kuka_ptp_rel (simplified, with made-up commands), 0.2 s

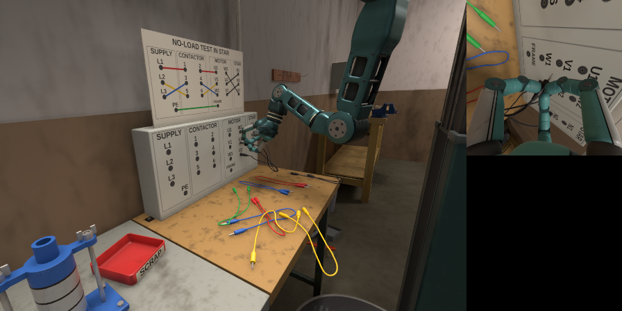R joints 22 4 114 21 -108 7, 506 -93 178, 78 -4 -62, 54 -46 71, 9, tips 0 -15 136, 9 5 135, -12 7 136. Torso joints 743. Base. Camera 45 667 381, 55 -79 -27, -82 -57 -4

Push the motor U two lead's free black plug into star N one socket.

PTP_REL {A1 3.36, A2 1.56, A3 1.69, A4 -3.68, A5 0.06, A6 1.30}
GRIP(0.0)
SET_middle({middle_x 0.0, middle_y -1.0, middle_z 0.0})
